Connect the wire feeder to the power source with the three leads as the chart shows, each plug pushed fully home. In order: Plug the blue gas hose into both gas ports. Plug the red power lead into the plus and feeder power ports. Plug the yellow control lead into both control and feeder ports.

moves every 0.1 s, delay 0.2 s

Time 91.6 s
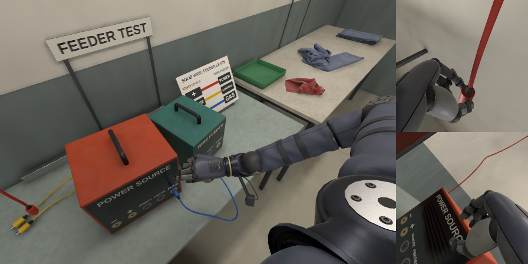C546 R489633326427567513433431472023t515520624i515573626m506543574r490540566l479539559e601568326 L359409312434427515478500402010t518470624i518436625m507455563r490457556l478459551e394513247 E469546

R487518487484508501500 L532498473
R486519486483509500500 L533499475
R485519487483509500500 L534499477
R485519487483509500500 L535499478
R486519487484509499500 L536499479
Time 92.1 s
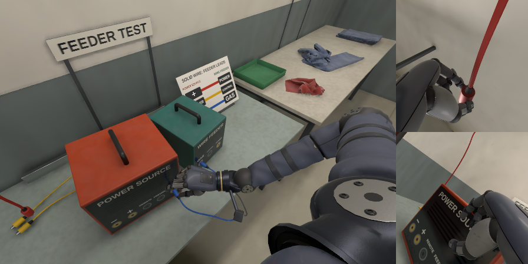C546 R482643319427568503432427503027t515518624i515576626m506543574r490540566l479539559e594579328 L376409299434427515478500402010t518470624i518436625m507455563r490457556l478459551e390515244 E469546

R486519488484509499500 L537499479
R486519487483509498500e484521500 L538498480
R486518487483508498500e484519500 L539498481
R487518488484508497500e485519498 L539499483
R486518489484509497500e485519497 L540499483
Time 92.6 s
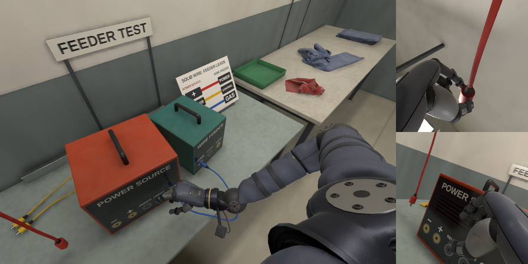C546 R474653312429570493433435536027t515518624i515576626m506543574r490540566l479539559e586591328 L396409289434427515478500403010t518470624i518436625m507455563r490457556l478459551e392512243 E469546

R486518488483508496500 L541500484
R487518488483508496500 L542502484
R487518488484508496500 L544507485
R487517488484508496500 L544515486
R486517489483507495500 L541521488
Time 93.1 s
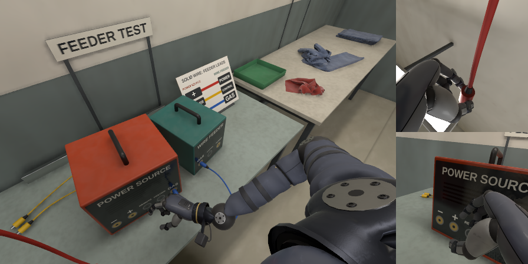C546 R467664305431570481437455563027t515518624i515576626m506543574r490540566l479539559e578601326 L419411280434426515478500403010t518470624i518436625m507455563r490457556l478459551e399505245 E469546

R487517490483507494500 L525527494
R487517490483507494500 L508531498
R486517489483507494500 L498531500t503473490
R486517490484506494500 L497528500
R489513491487504495500 L499523500
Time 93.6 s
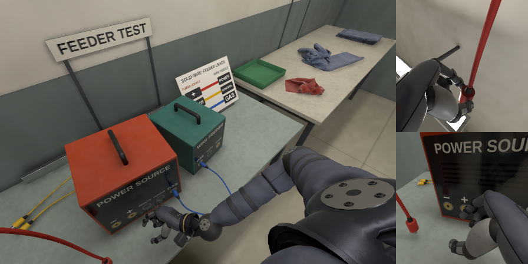C546 R460673299435569468444485581027t515518624i515576626m506543574r490540566l479539559e569607324 L430426277434426515478500403010t518470624i518436625m507455563r490457556l478459551e398507247 E469546

R494509494491503497500 L501517500
R498504497495502498500 L502508499
R500501499 L501502500
hold
hold
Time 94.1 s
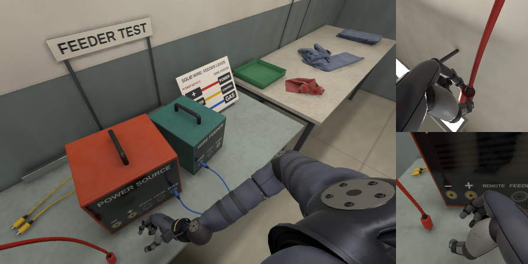C546 R456677296437567461447500585027t515518624i515576626m506543574r490540566l479539559e564609324 L430434277434426515478500402010t518471624i518436625m507455563r490457556l478459551e395511248 E469546

hold
R500500500
L502499499
hold
hold
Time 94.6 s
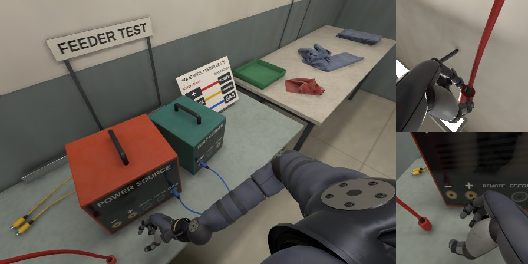C546 R456677296437567461447500585027t515518624i515576626m506543574r490540566l479539559e564609324 L430434277434427515478500402010t518471624i518436625m507455563r490457556l478459551e395511248 E469546

hold
hold
hold
hold
hold
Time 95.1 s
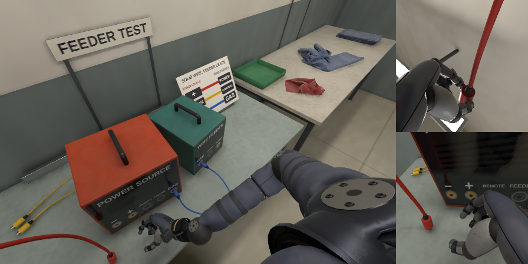C546 R456677296437567461447500585027t515518624i515576626m506543574r490540566l479539559e564609324 L430434277434427515478500402010t518471624i518436625m507455563r490457556l478459551e396511248 E469546

hold
hold
hold
hold
hold
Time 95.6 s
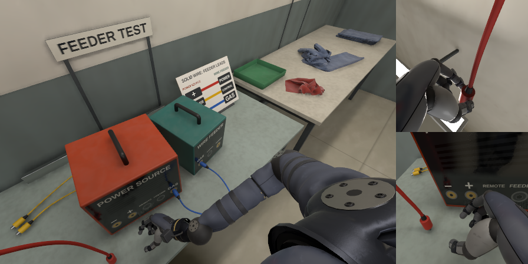C546 R456677296437567461447500585027t515518624i515576626m506543574r490540566l479539559e564609324 L430434277434427515478500402010t518471624i518436625m507455563r490457556l478459551e396511248 E469546

R492505498498500501500
R482510496496500501500
R473514495495500501500
R469516495494500501500
R472514495494500500500
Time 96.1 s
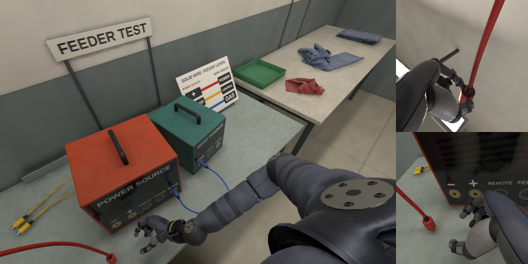C546 R449681294436564457447504585027t515518624i515576626m506543574r490540566l479539559e558613322 L430434277434427515478500402010t518471624i518436625m507455563r490457556l478459551e395511248 E469546

R480510496496501500500
R490505499498501500500
R498502499e495500501
hold
hold
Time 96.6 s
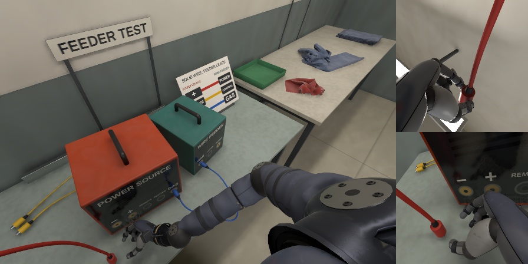C546 R441686293436561454448509585027t515518624i515576626m506543574r490540566l479539559e550616319 L430434277434427515478500402010t518471624i518436625m507455563r490457556l478459551e396511248 E469546

R491503494500500501500
R483506488499500502500
R482507486
R484506490500500501500
R487505492
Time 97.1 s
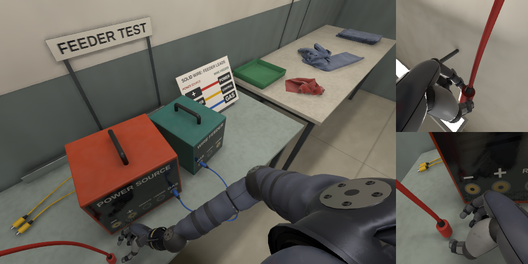C546 R436687289435559453447509585027t515518624i515576626m506543574r490540566l479539559e546619316 L430433277434427515478500402010t518471624i518436625m507455563r490457556l478459551e396511248 E469546

R490504492
R492502494
R493501496
R496500498
hold
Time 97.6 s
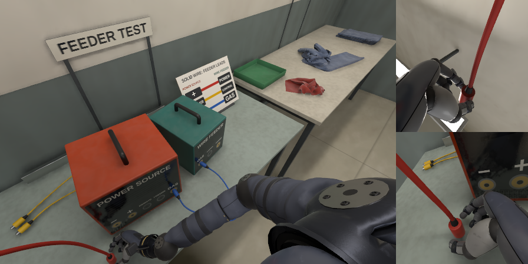C546 R430689285434559453447509585027t515518624i515576626m506543574r490540566l479539559e539622312 L430433277434427515478500402010t518471624i518436625m507455563r490457556l478459551e396511248 E469546

hold
hold
Rt500505500i500495500
hold
Rt500505500i500495500
Rt500504500i500494500
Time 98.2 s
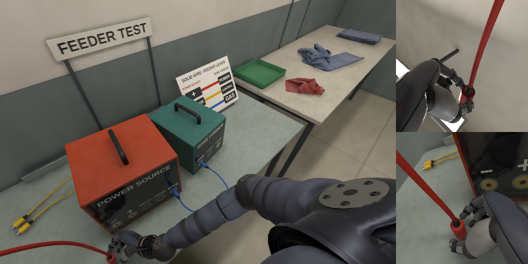C546 R429689285434559453447509585022t515521624i515572626m506543574r490540566l479539559e539622312 L430433277434427515478500402010t518471624i518436625m507455563r490457556l478459551e396511248 E469546

Rt500504500
Ri500494500
Rt500504500i500494500
Rt500504500i500494500
Rt500501500i500497499
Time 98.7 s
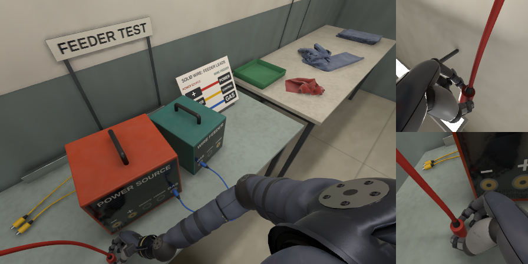C546 R429689285434559453447509585013t515526624i516565626m506543574r490540566l479539559e539622312 L430433277434427515478500402010t518471624i518436625m507455563r490457556l478459551e396511248 E469546

Rt501511497i502488496m500500499r500500498l500500499
Rt502522493i504478491m500500497r500500497l500500497
Rt503530489i505472488r500500497
Rm500500497r500500497l501500497
Rt503529489i504472488m500500497r500500497
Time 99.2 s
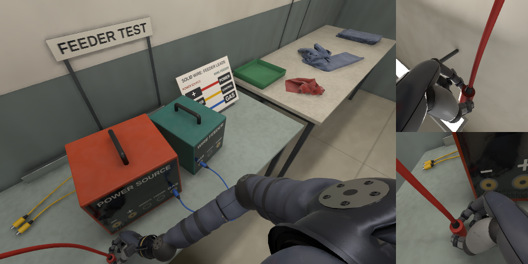C546 R429689285434559453447509585010t515528624i516562625m506544571r490540563l479539557e539622312 L430433277434427515478500402010t518471624i518436625m507455563r490457556l478459551e396511248 E469546

R500497500m500500497r500500497l501501498 L500497499
R500493500m500500497r500500497l500500498 L500492499
R500488500 L501487500
R501484500i504471487m500500497r500501497l500500498 L501484500t501473490
R501486500 L501487500
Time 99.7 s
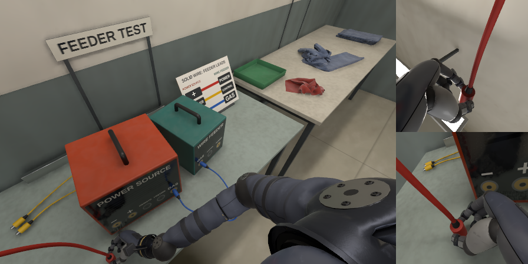C546 R429686285434559453447509585009t515529624i517563626m506544567r490540559l479540554e539621313 L430431277434427515478500402010t518471624i518436625m507455563r490457556l478459551e397509248 E469546

Rt504528489m500500497l500501499 L501493499
hold
Rm500501498r499501499l500501499 L499500500
hold
R500499500
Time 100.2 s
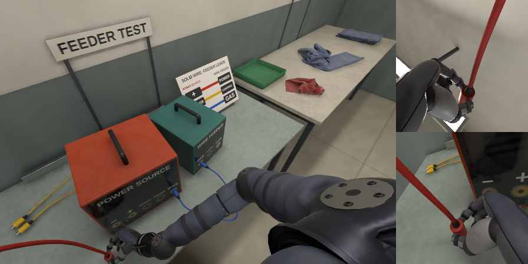C546 R429683285434559453447509585010t515529624i516563625m506544563r490541557l478541552e540619315 L430427277434427515478500402010t517470624i518436625m507455563r490457556l478459551e398508247 E469546

Rr500502499l500501500
R507493500502499501500 L502506503499502499500
R517485500504496503500 L504517510497505496500
R527475501507493506500 L506528518495508494500
R535466502509491508500 L507537524493511492500
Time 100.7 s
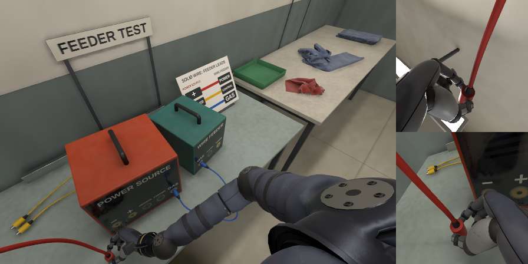C546 R433680285434559453445505583010t515529624i516563625m506545563r490543556l478542551e544618318 L431431279432429519474499403010t517470624i518436625m507455563r490457556l478459551e398509249 E469546

R539462503511490509500 L508542526492511491500e501524521
R540462504512490509500 L507543526492510491500
R539463504513490509500 L507544526492510491500
R538463505514491509500 L507544525492509491500
R536465506515491508500e542473505 L507544524492508492500
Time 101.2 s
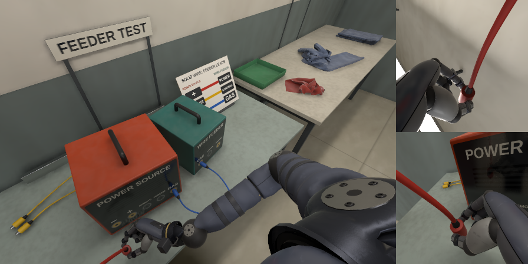C546 R453661287434559454433480571010t515529624i516563625m506545563r490543556l478542551e567608324 L434453293428444541455492411010t517470624i518436625m507455563r490457556l478459551e397522258 E469546

R536468508516491507500e539471504 L508544524492507492500e497522508
R534470509516492506500e538470500 L508544524491506492500e495519504
R533472510517493506500e536469497 L508545523491505493500e498522506
R532473511517493505500t505528489 L509545522491505493500t503473490e500524508
R531475512517493504500 L509546521491505493500e497519502
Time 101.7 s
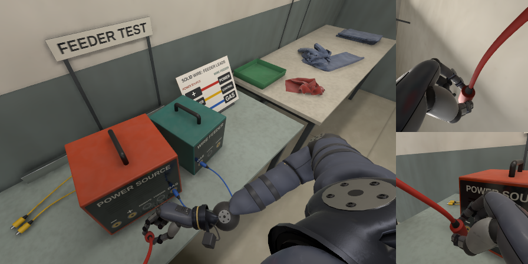C546 R472644292432564464428452550010t515529624i516563625m506545563r490543556l478542551e588592325 L438479307428462558443486419010t517470624i518436625m507455563r490457556l478459551e397535264 E469546

R529477513517493504500 L509546520491504493500e497519502
R528478514518494503500 L509546519491503493500e501523506
R528480515518494502500 L509547518491503493500e503524506
R528481516518494502500 L510547517490503493500e499516501
R526482517518494501500 L510548516490502493500e498515500
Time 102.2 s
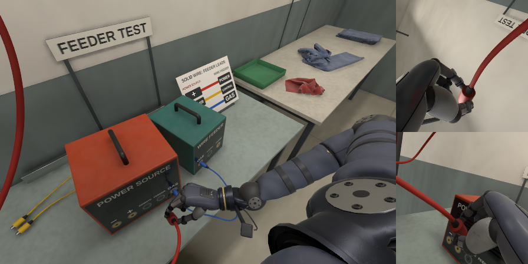C546 R488632300432570478427436523010t516528624i516563625m506545563r490543556l478542551e604573321 L443504318428481567435481426010t517471624i518436625m507455563r490457556l478459551e396547266 E469546

R525484518518494500500 L509549514490501493500e501523504
R525486520518494500500 L508549512490501493500
R524487522518495499500 L509549510490501494500e501520501
R524489523518495498500 L509551509490501494500e497514497
R523490524518495498500 L507550506490501494500
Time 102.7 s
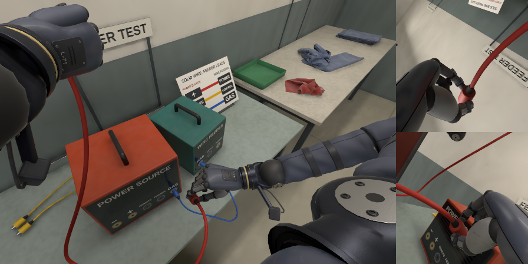C546 R502624312433574496426433493010t516528624i516563625m506545563r490543556l478542551e615559312 L448532326429503571431476432010t517470624i518436625m507455563r490457556l478459551e397558267 E469546

R523491526518494497500 L507550503490500494500
R522493528518494496500 L506551502490500494500
R522495530518495495500 L506551500490500494500
R521496532518495494500 L505551498490500494500
R521498534517495494500 L505551495489500494500
